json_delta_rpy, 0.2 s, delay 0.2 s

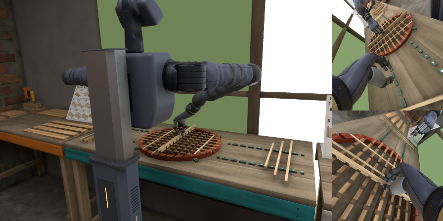R 420 4 833, -2 0 -100, -2 100 0, 4, tips 15 37 124, 24 56 126, 6 56 126, -9 40 61, -20 38 55. L 450 400 913, 0 0 -100, 0 100 0, 24, tips 14 -27 124, 24 -66 126, 6 -66 125, -9 -40 66, -22 -39 59. Base. Camera -693 -573 1269, 83 50 -23, 50 -86 -4

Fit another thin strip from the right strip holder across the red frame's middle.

{"right": {"position": {"x": -0.9, "y": -0.2, "z": -3.9}, "grip": 0.00}}
